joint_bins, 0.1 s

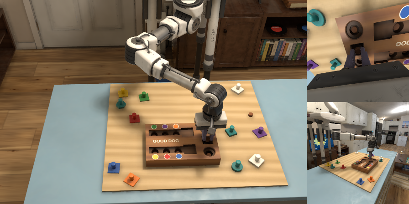R joints 44 96 -92 98 96 -87 50, 765 43 71, 0 0 -100, 6 -100 0, 18. Torso joints 611. Base. Camera 1590 -194 1093, -71 2 -71, 3 100 0

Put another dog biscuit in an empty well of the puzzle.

128 128 128 128 128 128 127 77 128 128 128 128
